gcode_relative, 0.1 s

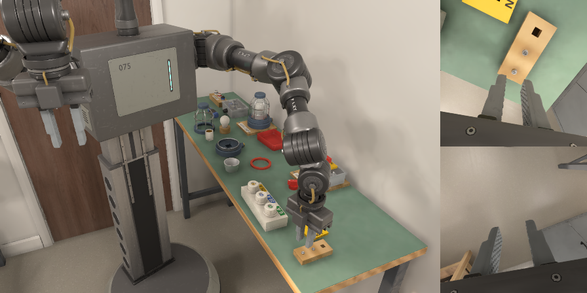R 420 -310 1299, 0 0 -100, 48 88 0, 32. L 642 144 920, 0 0 -100, 100 -4 0, 21. Base. Camera 1007 -431 1585, -68 54 -50, 63 77 -2

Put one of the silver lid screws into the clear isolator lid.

T2 G91 G1 X0.2 Y-0.3 Z-9.3 A-0.1 B-0.2 C0.2 S20.7
